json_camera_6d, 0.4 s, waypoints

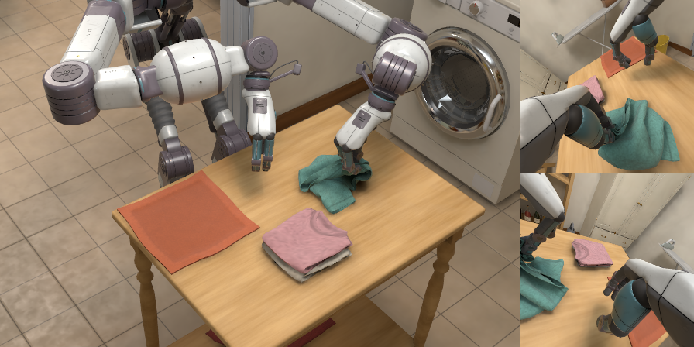R 6 -43 1827, -3 75 66, -2 66 -75, 44, tips 21 26 153, 30 90 155, 6 90 154. L 227 -26 1815, 7 67 74, 71 -56 44, 0, tips 22 -47 154, 30 -65 156, 4 -60 153. Base. Camera 2073, 3 -75 -66
{"right": {"position": [0.006, -0.043, 1.827], "rotation": [0.999, 0.036, 0.007, -0.019, 0.661, -0.750], "gripper": 0.044, "thumb": [0.021, 0.026, 0.153], "index": [0.030, 0.090, 0.155], "middle": [0.006, 0.090, 0.154]}, "left": {"position": [0.227, -0.026, 1.815], "rotation": [-0.704, -0.490, 0.514, 0.706, -0.556, 0.438], "gripper": 0.000, "thumb": [0.022, -0.047, 0.154], "index": [0.030, -0.065, 0.156], "middle": [0.004, -0.060, 0.153]}, "base": [0.000, 0.000, 0.000]}

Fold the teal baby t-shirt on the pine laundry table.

{"right": {"position": [0.011, -0.044, 1.832], "rotation": [0.999, 0.044, -0.002, -0.031, 0.662, -0.749], "gripper": 0.045, "thumb": [0.021, 0.025, 0.153], "index": [0.030, 0.091, 0.154], "middle": [0.006, 0.091, 0.155]}, "left": {"position": [0.229, -0.026, 1.815], "rotation": [-0.691, -0.497, 0.524, 0.719, -0.543, 0.434], "gripper": 0.000, "thumb": [0.027, -0.089, 0.135], "index": [0.028, -0.035, 0.142], "middle": [0.007, -0.049, 0.147]}, "base": [0.000, 0.000, 0.000]}
